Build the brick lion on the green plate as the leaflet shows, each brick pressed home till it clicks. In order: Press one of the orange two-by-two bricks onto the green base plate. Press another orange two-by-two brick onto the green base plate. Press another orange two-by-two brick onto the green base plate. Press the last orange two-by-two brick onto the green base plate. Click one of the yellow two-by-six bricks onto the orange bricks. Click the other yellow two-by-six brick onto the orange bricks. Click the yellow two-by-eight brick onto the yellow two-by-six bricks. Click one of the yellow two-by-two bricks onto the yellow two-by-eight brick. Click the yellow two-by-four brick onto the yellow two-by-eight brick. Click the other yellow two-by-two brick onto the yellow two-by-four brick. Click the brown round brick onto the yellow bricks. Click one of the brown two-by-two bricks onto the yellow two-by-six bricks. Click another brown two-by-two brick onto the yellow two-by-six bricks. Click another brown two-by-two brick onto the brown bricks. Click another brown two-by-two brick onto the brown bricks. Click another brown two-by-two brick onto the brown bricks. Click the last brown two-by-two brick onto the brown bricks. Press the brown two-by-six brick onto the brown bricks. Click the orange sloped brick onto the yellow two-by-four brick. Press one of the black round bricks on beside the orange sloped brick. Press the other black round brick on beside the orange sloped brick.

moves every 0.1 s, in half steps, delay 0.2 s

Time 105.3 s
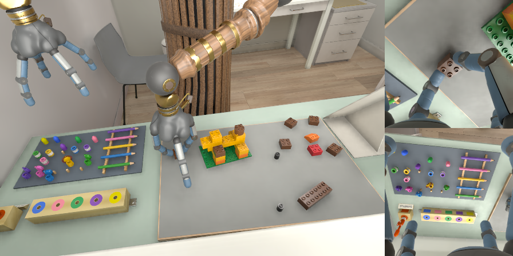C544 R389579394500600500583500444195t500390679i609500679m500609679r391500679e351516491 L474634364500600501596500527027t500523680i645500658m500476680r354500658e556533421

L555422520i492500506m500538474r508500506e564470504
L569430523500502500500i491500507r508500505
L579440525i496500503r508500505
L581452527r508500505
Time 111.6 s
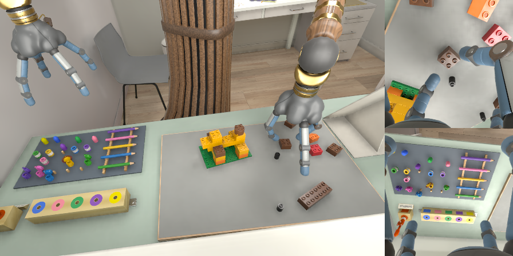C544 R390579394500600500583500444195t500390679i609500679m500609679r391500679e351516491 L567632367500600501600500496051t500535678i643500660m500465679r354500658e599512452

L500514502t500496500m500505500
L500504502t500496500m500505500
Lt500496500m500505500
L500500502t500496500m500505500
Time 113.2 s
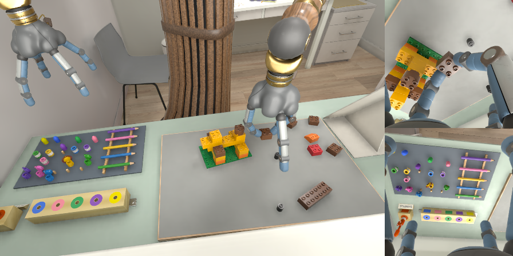C544 R389579393500600500583500444195t500390679i609500679m500609679r391500679e351516491 L543615361500600500600500509025t500523677i634500667m500479678r365500666e595516448

L407456479500486500500i496500502r508500505
L407462479500488500500i499500501r508500505
L417482483500490500500r508500504
L432506489500492500500
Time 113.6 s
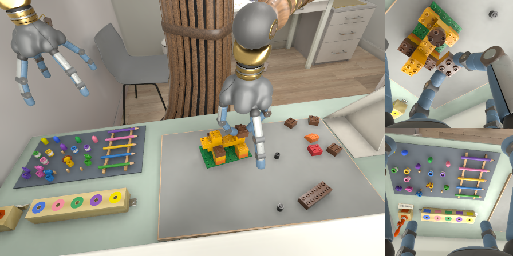C544 R389579394500600500583500444195t500390679i609500679m500609679r391500679e351516491 L522605355500600501598500520025t500523677i627500672m500479678r374500672e585523440

L456536498498494500500
L476558503r504500501
L490560506
L498546506
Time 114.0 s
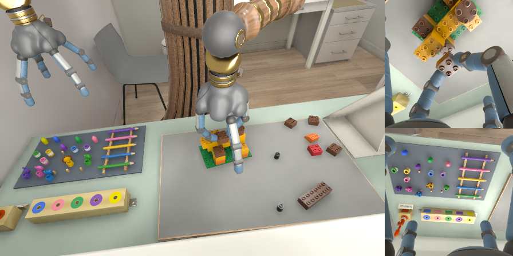C544 R389579393500600500583500444195t500390679i609500679m500609679r391500679e351516491 L510609353500600501597500526025t500523677i627500673m500479678r381500676e574528434

L500526506
hold
L500498502
hold
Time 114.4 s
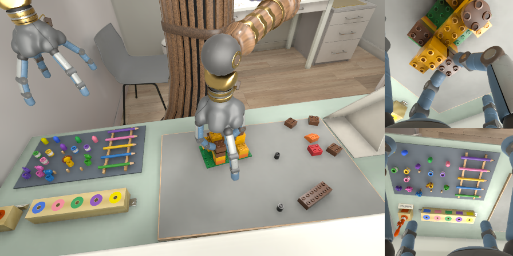C544 R390579394500600500583500444195t500390679i609500679m500609679r391500679e351516491 L509618354500600500597500526025t500523677i627500672m500479678r384500677e571530435

hold
L500500504502502500500
L500502504504502500500
L500504502
L500504502
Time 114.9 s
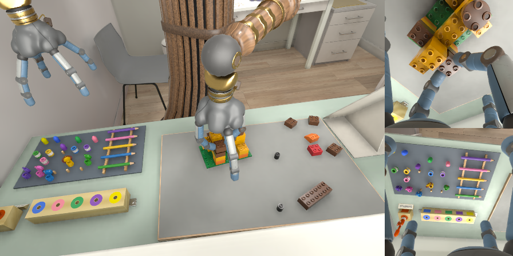C544 R390579394500600500583500444195t500390679i609500679m500609679r391500679e351516491 L509619354500600502597500525025t500523677i627500672m500479678r384500677e571530435

L496502504e498498492
L492500506e498500490
L496498506
L502498504
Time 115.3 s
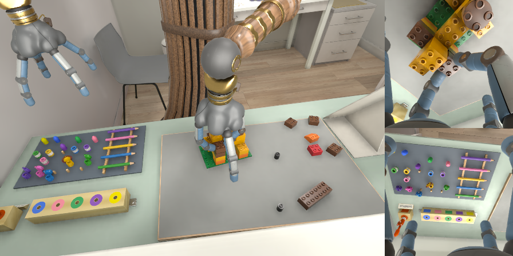C544 R389579394500600500583500444195t500390679i609500679m500609679r391500679e351516491 L509619354500600502597499525025t500523677i627500672m500479678r384500677e571530434

L502502502
L500504502
L500510502
L500516502
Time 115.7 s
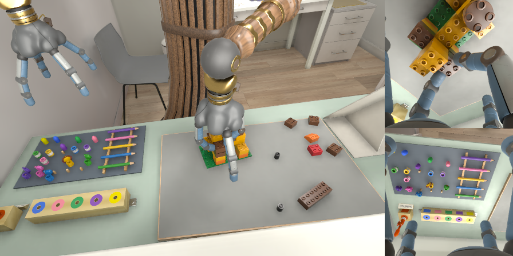C544 R389579394500600500583500444195t500390679i609500679m500609679r391500679e351516491 L509620354500600502597500525025t500523677i627500672m500479678r384500677e571530434

L498514502
hold
hold
L500506502t500488493i501500499m500518490
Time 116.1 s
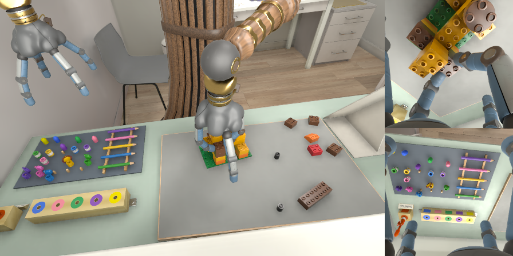C544 R389579394500600500583500444195t500390679i609500679m500609679r391500679e351516490 L509621354500600502597499525024t500523677i627500672m500479677r384500677e571530434

L500502502t500501500i501500500m500501500
L500500502m500499500
L500500502t500501500i501500499m500499500
L500498502t500501500m500498500
L500492502t500502500m500497500r498500499
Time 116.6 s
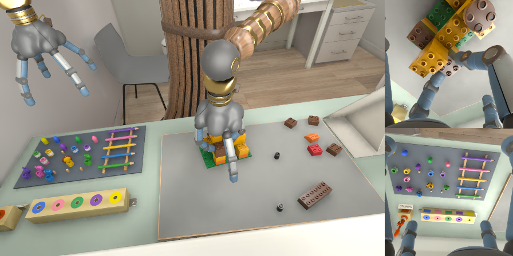C544 R389579394500600500583500444195t500390679i609500679m500609679r391500679e351516490 L509621354500600502597499525028t500525678i626500673m500477678r384500677e571530434

L500474502t500510500i509500494m500489500r487500494
L500452504t500512500i514500490m500488500r483500491
L504432506t500508501m500490501r479500488
L514424509502498500500i511500491r482500488
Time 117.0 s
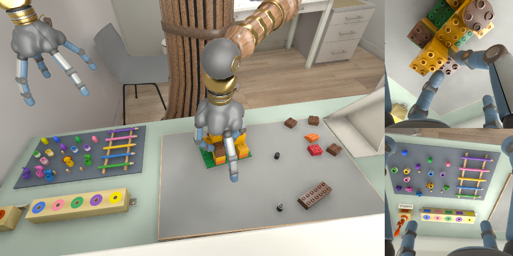C544 R389579394500600500583500444195t500390679i609500679m500609679r391500679e351516491 L509619354500600502597500525035t500528678i628500672m500473678r381500675e572530434

L537440523502494500500i508500493r487500490
L557464534500492500500r493500494
L576492545500488500500r496500496
L588512551500486500500r495500496
